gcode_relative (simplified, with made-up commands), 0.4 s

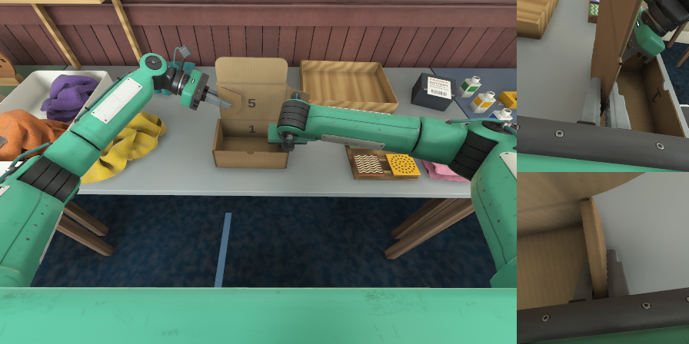R 643 -83 786, 45 0 -89, -1 -100 0, 10. L 694 93 906, -10 -91 -40, -99 11 0, 6. Base. Head 0 54. Camera 128 1 1342, 59 0 -81, 0 -100 0

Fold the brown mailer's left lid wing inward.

T1 G91 G1 X-22.9 Y-1.1 Z49.5 A0.3 B0.1 C0.0 S90.3
T2 G91 G1 X0.4 Y0.0 Z-0.3 A0.0 B0.0 C0.0 S0.0
